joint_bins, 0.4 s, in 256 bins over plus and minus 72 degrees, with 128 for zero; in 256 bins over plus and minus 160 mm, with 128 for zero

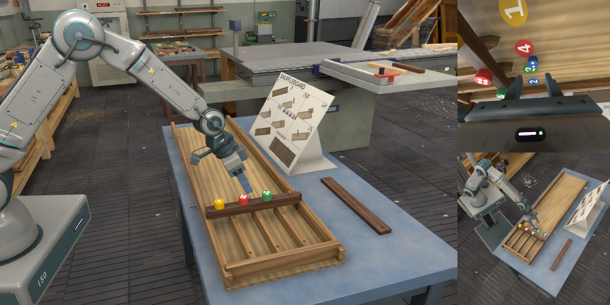R joints -27 36 -5 101 -6 18 18, 634 223 924, 43 9 -90, -20 98 0, 47. Torso joints 519. Base. Camera 604 -629 1419, -2 91 -42, 100 0 -3

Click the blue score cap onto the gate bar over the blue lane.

125 135 125 130 128 120 131 108 128 128 128 128
